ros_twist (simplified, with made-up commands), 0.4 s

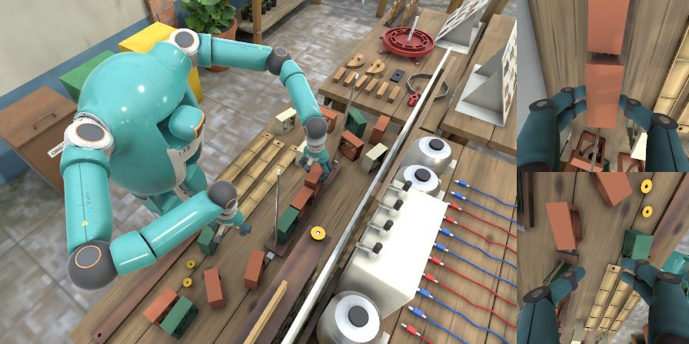R 379 -197 207, -4 8 -100, -99 -13 3, 50, tips 0 -34 145, 12 33 146, -12 33 146. L 552 161 143, 12 4 -99, -98 17 -11, 38, tips 0 28 145, 12 -27 146, -12 -27 146. Base. Camera 636 -539 1049, -25 55 -80, 92 39 -3

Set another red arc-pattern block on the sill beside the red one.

right_twist: {linear: {x: 0.000, y: 0.000, z: 0.000}, angular: {x: 0.00, y: 0.00, z: 0.00}}
right_gripper: {position: 0.050}
right_thumb: {thumb_x: 0.000, thumb_y: 0.000, thumb_z: 0.000}
right_index: {index_x: 0.000, index_y: 0.000, index_z: 0.000}
right_middle: {middle_x: 0.000, middle_y: 0.000, middle_z: 0.000}
left_twist: {linear: {x: 0.001, y: -0.010, z: -0.018}, angular: {x: -0.01, y: 0.01, z: -0.06}}
left_gripper: {position: 0.024}
left_thumb: {thumb_x: 0.000, thumb_y: 0.000, thumb_z: 0.000}
left_index: {index_x: 0.000, index_y: 0.000, index_z: 0.000}
left_middle: {middle_x: 0.000, middle_y: 0.000, middle_z: 0.000}
cmd_vel: {linear: {x: 0.000, y: 0.000}, angular: {z: 0.000}}
